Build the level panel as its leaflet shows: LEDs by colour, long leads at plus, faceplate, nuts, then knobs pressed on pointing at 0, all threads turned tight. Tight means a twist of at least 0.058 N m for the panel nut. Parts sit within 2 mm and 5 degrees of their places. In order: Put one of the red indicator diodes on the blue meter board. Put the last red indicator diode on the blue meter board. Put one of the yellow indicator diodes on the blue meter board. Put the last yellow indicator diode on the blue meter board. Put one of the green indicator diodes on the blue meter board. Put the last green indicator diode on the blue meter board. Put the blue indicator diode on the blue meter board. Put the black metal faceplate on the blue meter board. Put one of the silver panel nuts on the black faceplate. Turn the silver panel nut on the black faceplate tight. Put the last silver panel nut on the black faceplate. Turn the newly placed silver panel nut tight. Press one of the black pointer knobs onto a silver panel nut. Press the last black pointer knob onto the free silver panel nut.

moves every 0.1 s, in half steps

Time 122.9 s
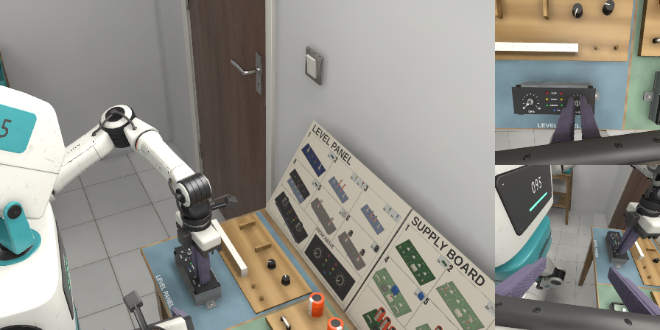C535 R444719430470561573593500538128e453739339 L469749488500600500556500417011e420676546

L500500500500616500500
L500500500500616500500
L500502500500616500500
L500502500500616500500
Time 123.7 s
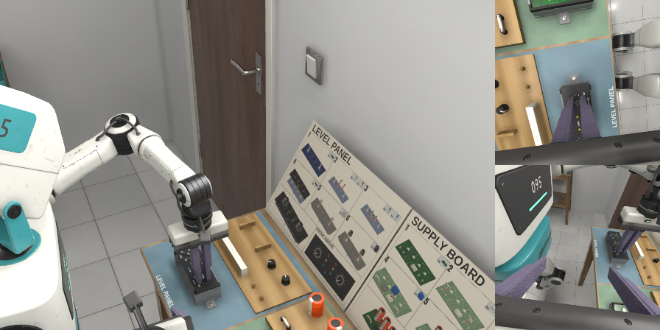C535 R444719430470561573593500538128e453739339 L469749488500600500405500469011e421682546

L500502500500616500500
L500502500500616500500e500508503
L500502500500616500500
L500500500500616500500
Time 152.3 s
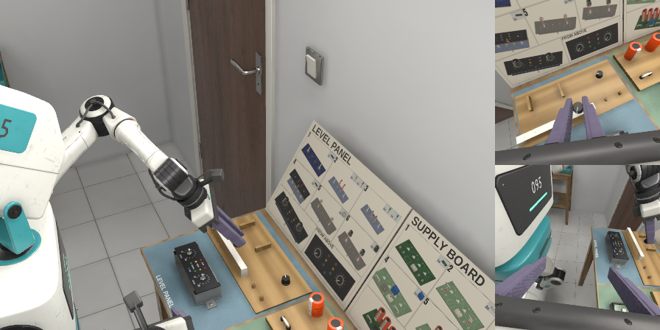C535 R444719430470561573593500538128e453739339 L489739510556582507514500401020e401676561

L395502502500518503500e416506543
L396504500500518503500e414508537
L408508501500514503500
L423512501500510503500
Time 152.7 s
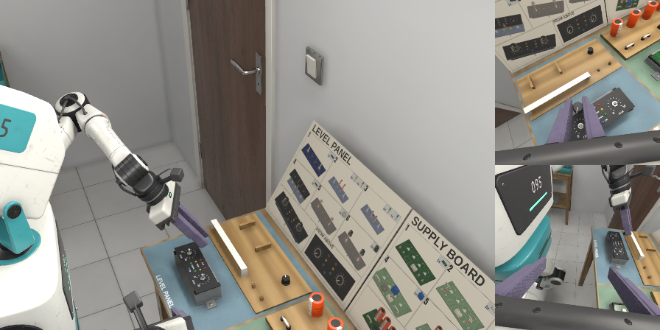C535 R444719430470561573592500538128e453739339 L467739510557582500501500400020e383679569

L454516501
L482518500
L494514499
hold
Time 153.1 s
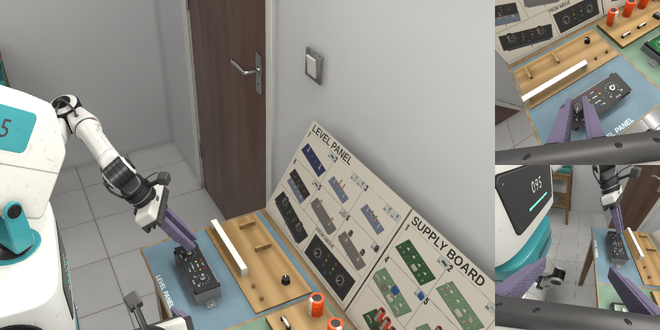C535 R444719430470561573593500538128e453739339 L461742510556583499499500400020e379682571

hold
hold
L500502500500502500500
L500504500
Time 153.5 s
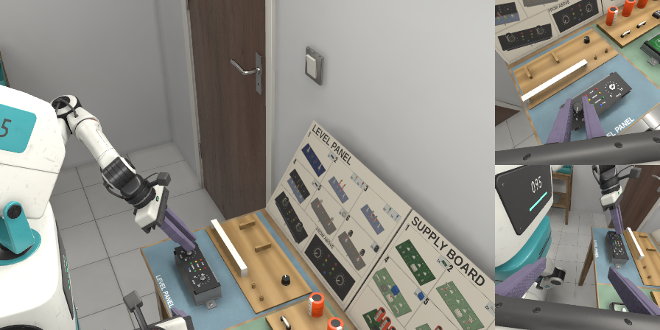C535 R444719430470561573593500538128e453739339 L461742510556583499498500400020e378682571

L500506500
L500508500
L500510500
L500512500
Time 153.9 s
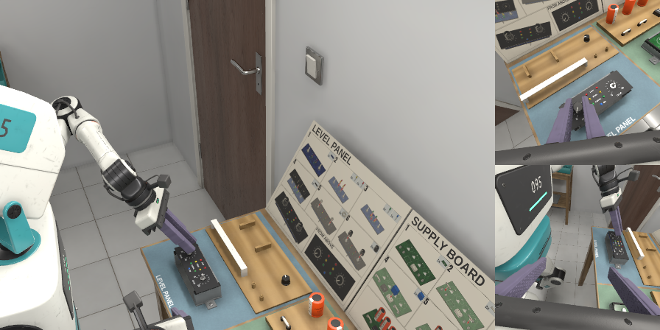C535 R444719430470561573593500538128e453739339 L461744510556583499498500400020e378683571

L500512500
L500512500
L500512500
L500516500500500500500
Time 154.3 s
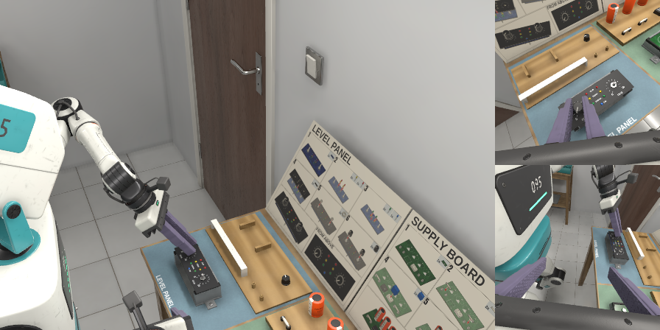C535 R444719430470561573593500538128e453739339 L461745510557582499498500400020e379684571

L500520500
L500522500
hold
hold
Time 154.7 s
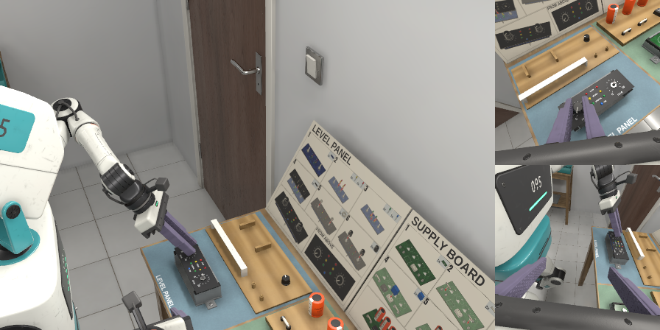C535 R444719430470561573593500538128e453739339 L461746510557582499498500400020e378684571

L500512500
L500504500498500504514
L500502500
hold
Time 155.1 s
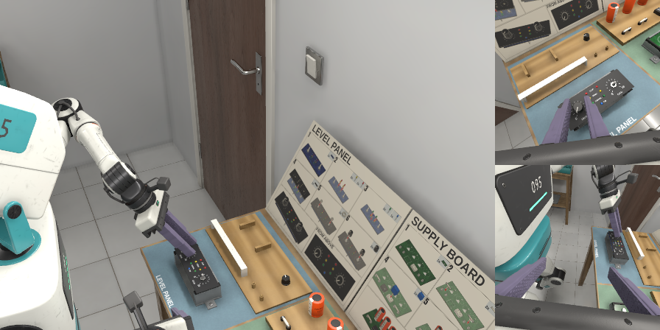C535 R444719430470561573593500538128e453739339 L461746510556583498498499400034e378684571

hold
L500496500
L500486500
L507474499e502482496
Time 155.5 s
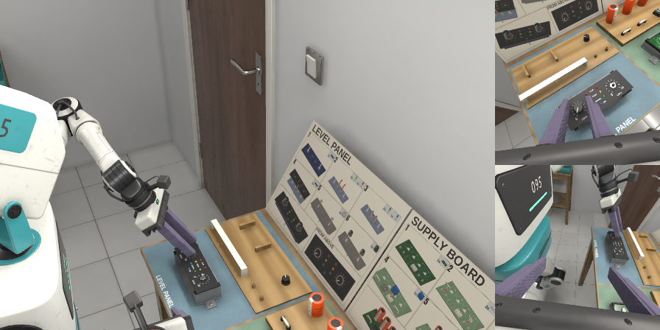C535 R444719430470561573593500538128e453739339 L461745510556583498498499400034e378683571

L535472492502502499500e526478491
L566478482500506497500e551480483
L589492476499510496500e565486478
L599500475499510493500e569494474
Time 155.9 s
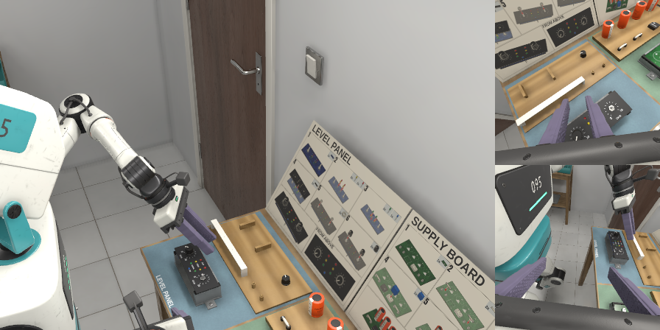C535 R444719430470561573593500538128e453739339 L476740506558582495493500400034e388679568

L602504473501512492500e571500470
L604506471501512492500
L603506474498512491500
L603506474498514491500
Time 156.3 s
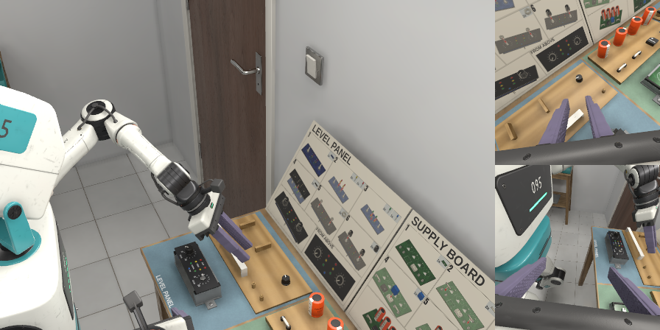C535 R444719430470562573593500538128e453739339 L499742500561579490484500401034e403680561

L603506474498514491500
L602510473498512491500e558516460
L585528477498510491500e550522463
L564546483499508493500
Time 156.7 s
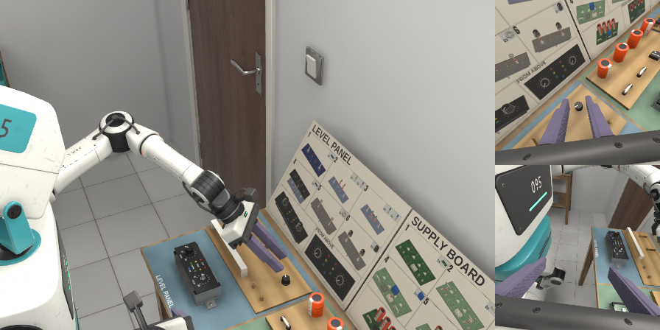C535 R444719430470561573593500538128e453739339 L517745495563576484476499403034e416684552

L535546492
L512536498499502496500
L501518502
hold
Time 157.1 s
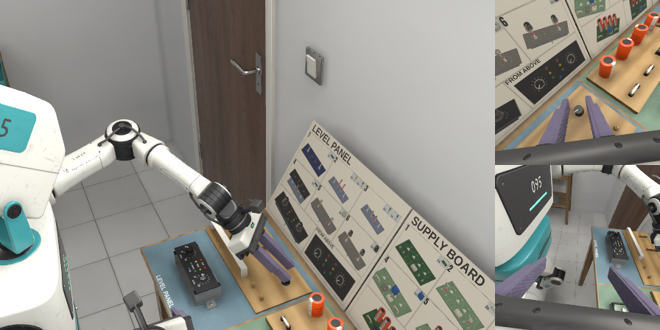C535 R444719430470561573593500538128e453739339 L522752494565574482474500403034e419689551

L500502500
hold
hold
hold
L500512500
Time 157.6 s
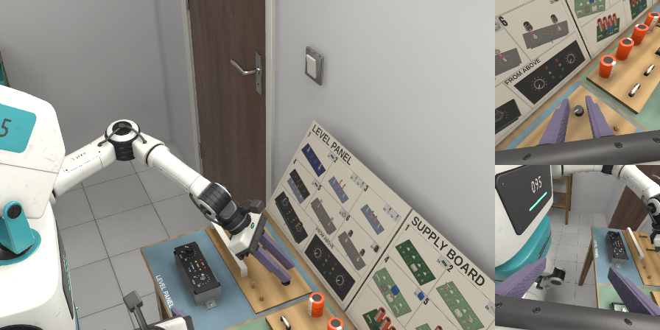C535 R444719430470561573593500538128e453739339 L521752494565574482474500403034e419689551

L498524501
L498526501
L500518500500500500466
hold
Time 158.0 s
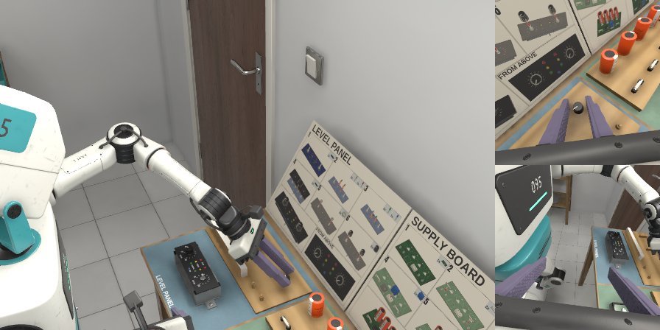C535 R444719430470561573593500538128e453739339 L521757494565574482474500403034e419692551

hold
hold
hold
hold
L500498500
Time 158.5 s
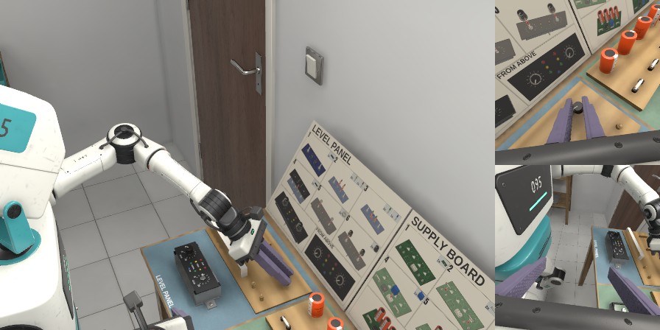C535 R444719430470561573593500538128e453739339 L521757494565574482474500403019e419692551

L500488500
L500472500500498500500
L498446501500488500500
L493426501500476500500e501450489
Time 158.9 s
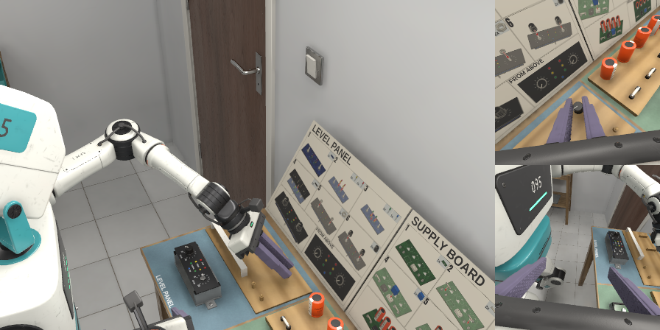C535 R444719430470561573593500538128e453739339 L521749494566574486480499402019e419689551

L466426497501462502500
L437442496501452502500
L414468493500446500500
L401490491500442500500
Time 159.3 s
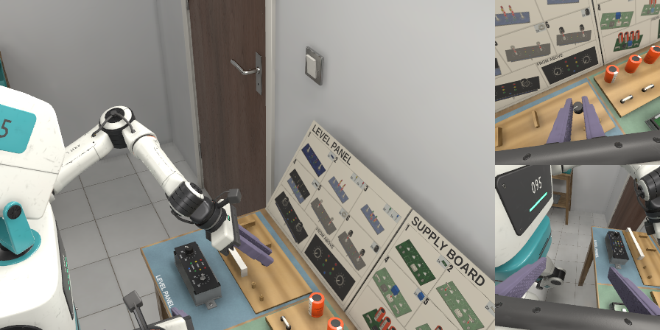C535 R444719430470561573593500538128e453739339 L506738493567574510516499401019e418678548

L397500492501440502500
L397502492501442502500e531468446
L394504492501444502500
L396504490501448502500
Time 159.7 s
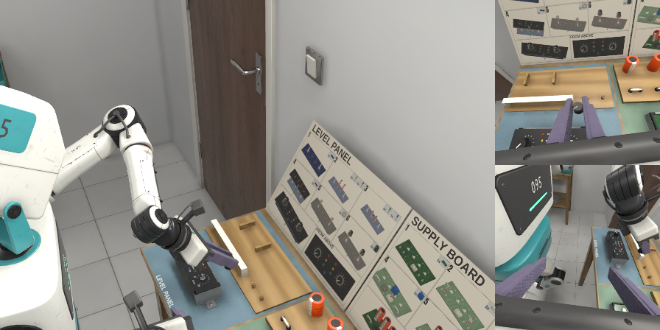C535 R444719430470561573593500538128e453739339 L484738491557574537555499416019e424672538

L407508491500458503500e524486451
L424512493500468503500e514472454
L452516496500482503500e507480468
L479516497500492503500
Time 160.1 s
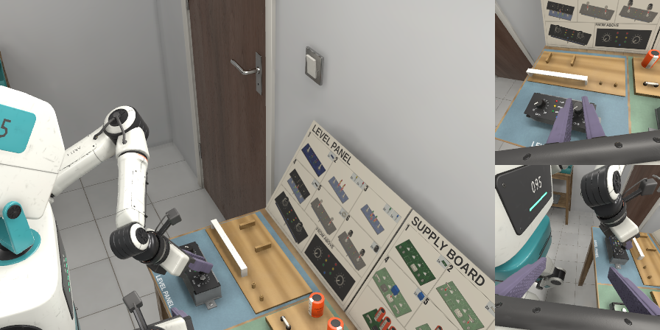C535 R444719430470561573593500538128e453739339 L471740490549574547570499428019e427668530

L493514498
hold
L500500500
hold
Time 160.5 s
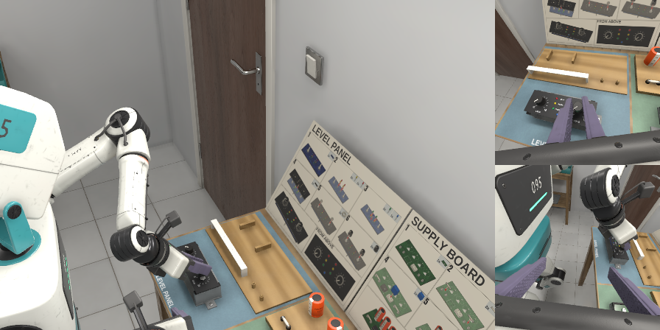C535 R444719430470561573593500538128e453739339 L470742490547574547571500429019e428668529

L500500500
L500502500500502500500
L500504500
L501506502
L500508500
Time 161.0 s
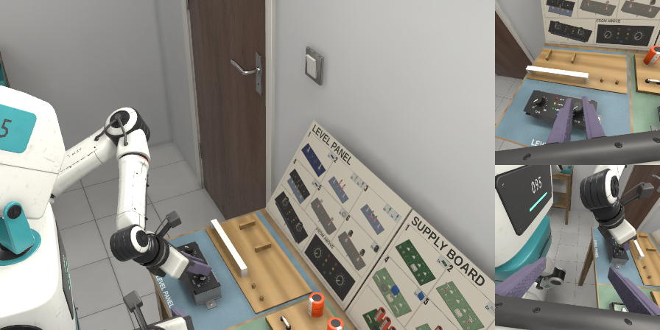C535 R444719430470561573593500538128e453739339 L470742490548574547570500429019e428669529

L500510500
L500514500
L500514500
L500512500
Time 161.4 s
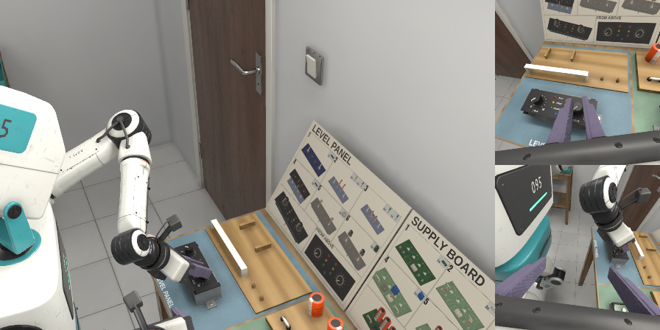C535 R444719430470561573593500538128e453739339 L470745490548574547570500429019e428670529

L500512500
L500516500
L500520500
L500522500
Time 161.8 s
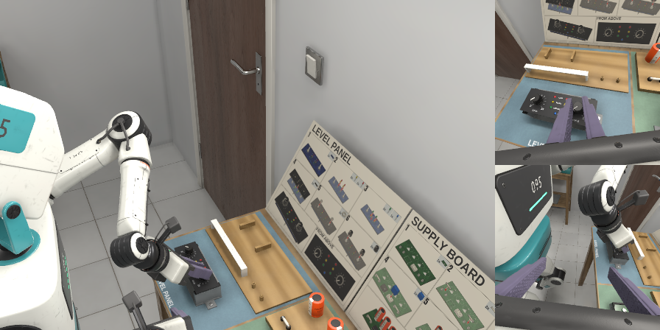C535 R444719430470561573593500538128e453739339 L470745490549573547570499429019e429671528

hold
hold
L500512500
L500504500498502504515
L500502500
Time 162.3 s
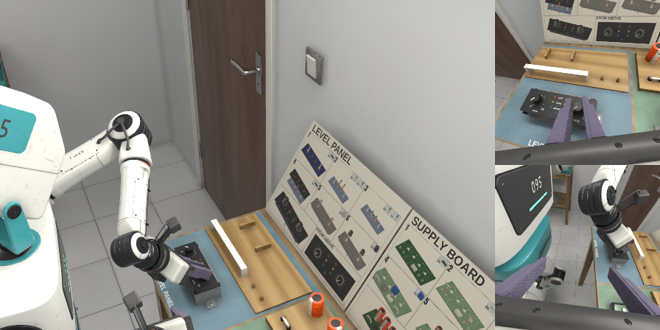C535 R444719430470561573593500538128e453739339 L470745490548574547570500428019e429671529

L500502500498500501500
hold
hold
hold
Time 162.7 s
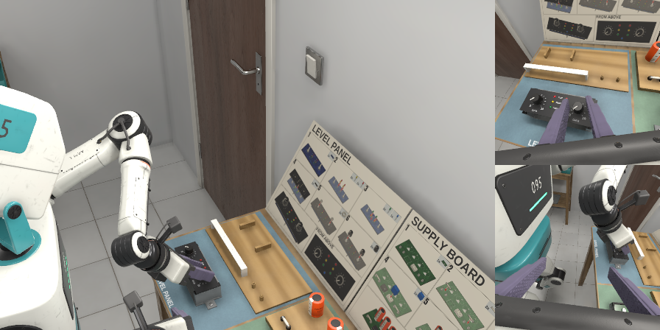C535 R444719430470561573593500538128e453739339 L470746490548574547570500428034e429671529

L498498501
L500490500
L498478501
L496458508e481466508
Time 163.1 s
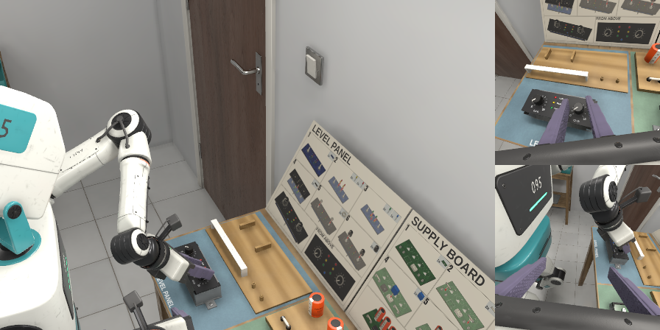C535 R444719430470561573593500538128e453739339 L470744490548574547570500428034e428670529

L494442515e465442508
L491436520e459444516
L489442522e462462523
L491456518
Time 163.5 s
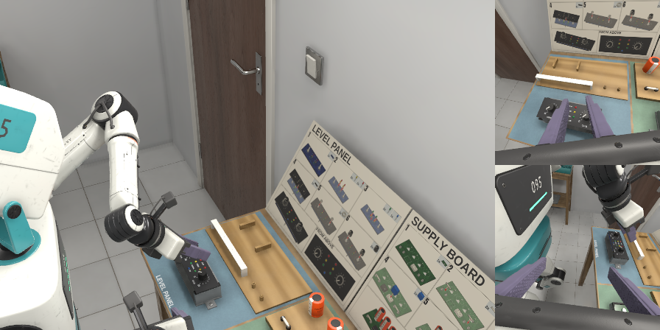C535 R444719430470561573593500538128e453739339 L468730494548574547570500428034e420659533

L495474512
L499488506
hold
L500500500
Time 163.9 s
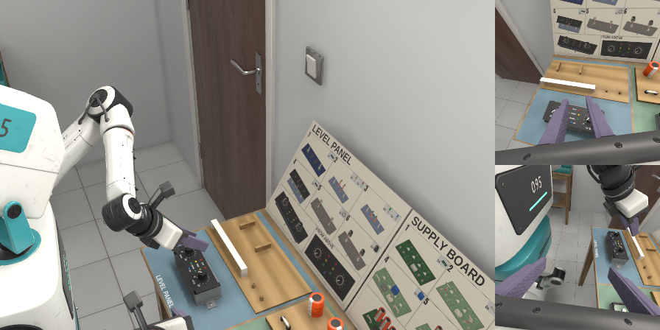C535 R444719430470561573593500538128e453739339 L468727496548574547570500428034e418657535

hold
hold
hold
hold
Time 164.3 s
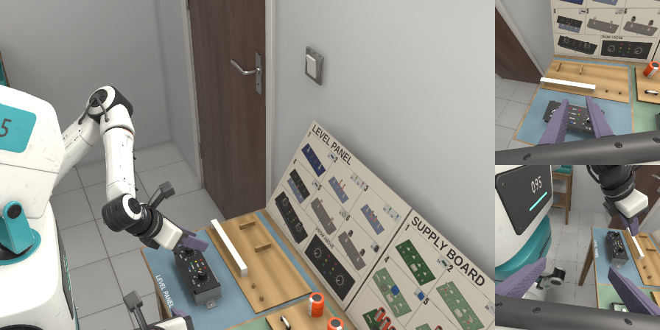C535 R444719430470561573593500538128e453739339 L468727496548574547570500428034e418657535

hold
hold
hold
hold
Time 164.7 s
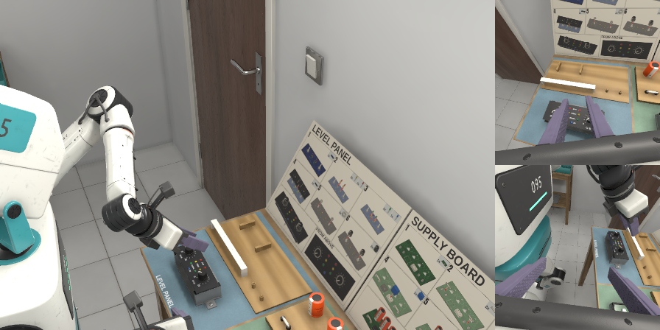C535 R444719430470561573593500538128e453739339 L468727496548574547570500428034e418657535

done
